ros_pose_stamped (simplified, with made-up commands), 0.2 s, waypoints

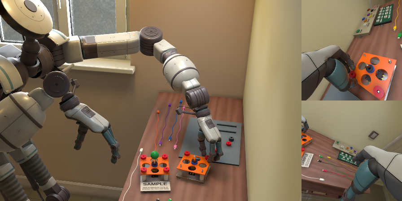R 618 -331 318, 0 0 -100, 100 0 0, 119, tips 21 -14 152, 30 130 154, 6 130 155. L 873 145 73, 0 -1 -100, -84 54 -1, 28, tips 22 -34 153, 34 -83 154, 9 -82 154. Base. Camera 1216 -1279 1059, -35 82 -45, 92 40 1
right_pose: {position: {x: 0.6183, y: -0.3312, z: 0.3183}, orientation: {x: -0.707, y: -0.707, z: 0.000, w: 0.000}}
right_gripper: {position: 0.1190}
right_thumb: {thumb_x: 0.0213, thumb_y: -0.0136, thumb_z: 0.1519}
right_index: {index_x: 0.0300, index_y: 0.1296, index_z: 0.1536}
right_middle: {middle_x: 0.0057, middle_y: 0.1303, middle_z: 0.1545}
left_pose: {position: {x: 0.8727, y: 0.1449, z: 0.0730}, orientation: {x: -0.480, y: 0.877, z: -0.003, w: 0.001}}
left_gripper: {position: 0.0283}
left_thumb: {thumb_x: 0.0217, thumb_y: -0.0340, thumb_z: 0.1529}
left_index: {index_x: 0.0342, index_y: -0.0833, index_z: 0.1544}
left_middle: {middle_x: 0.0089, middle_y: -0.0821, middle_z: 0.1540}
base: {forward: 0.0000, left: 0.0000, turn_left: 0.000}

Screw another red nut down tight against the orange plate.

right_pose: {position: {x: 0.6180, y: -0.3309, z: 0.3190}, orientation: {x: -0.707, y: -0.707, z: 0.000, w: 0.000}}
left_pose: {position: {x: 0.8717, y: 0.1441, z: 0.0720}, orientation: {x: -0.587, y: 0.810, z: 0.001, w: 0.003}}
left_gripper: {position: 0.0279}
left_thumb: {thumb_x: 0.0217, thumb_y: -0.0336, thumb_z: 0.1530}
left_index: {index_x: 0.0333, index_y: -0.0822, index_z: 0.1544}
left_middle: {middle_x: 0.0091, middle_y: -0.0830, middle_z: 0.1542}
base: {forward: -0.0001, left: 0.0000, turn_left: 0.000}
